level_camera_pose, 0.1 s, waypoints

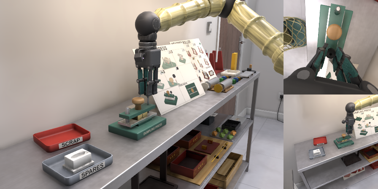R 21 237 946, 0 100 0, -72 0 69, 25. Camera 373, 0 26 97, 100 1 0
R505559486500600500428500569025

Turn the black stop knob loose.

R505559487500600499405501530000
